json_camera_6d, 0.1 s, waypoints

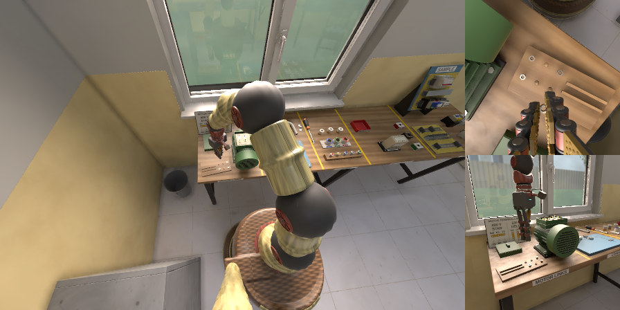R -80 -4 955, -1 52 85, -73 58 -36, 6. Camera 950, 0 -52 -86
{"arm": {"position": [-0.080, -0.004, 0.955], "rotation": [0.683, 0.626, -0.376, -0.730, 0.581, -0.360], "gripper": 0.006}}

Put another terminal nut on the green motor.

{"arm": {"position": [-0.036, -0.058, 0.904], "rotation": [1.000, -0.015, 0.013, 0.020, 0.853, -0.522], "gripper": 0.000}}
